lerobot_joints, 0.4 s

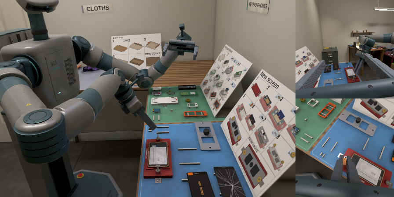R joints 85 42 -88 133 -119 75 59, 550 -87 90, 42 30 -86, 58 -82 0, 11. L joints 47 27 -1 94 -67 89 -33, 627 173 312, 4 -100 -7, -99 -5 12, 128. Torso joints 636. Camera 770 -854 576, -26 87 -42, 96 26 -7
{"right_j1.pos": 85.4, "right_j2.pos": 41.9, "right_j3.pos": -87.8, "right_j4.pos": 132.8, "right_j5.pos": -119.2, "right_j6.pos": 74.6, "right_j7.pos": 58.8, "right_grip.pos": 9, "left_j1.pos": 47.1, "left_j2.pos": 27.1, "left_j3.pos": -1.5, "left_j4.pos": 93.8, "left_j5.pos": -67.5, "left_j6.pos": 88.5, "left_j7.pos": -33.2, "left_grip.pos": 100, "t1.pos": 635.7}

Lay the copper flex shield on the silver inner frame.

{"right_j1.pos": 81.1, "right_j2.pos": 40.5, "right_j3.pos": -89.7, "right_j4.pos": 132.5, "right_j5.pos": -129.6, "right_j6.pos": 84.7, "right_j7.pos": 80.5, "right_grip.pos": 7, "left_j1.pos": 46.9, "left_j2.pos": 27.0, "left_j3.pos": -1.5, "left_j4.pos": 93.8, "left_j5.pos": -67.5, "left_j6.pos": 88.5, "left_j7.pos": -33.4, "left_grip.pos": 100, "t1.pos": 637.3}
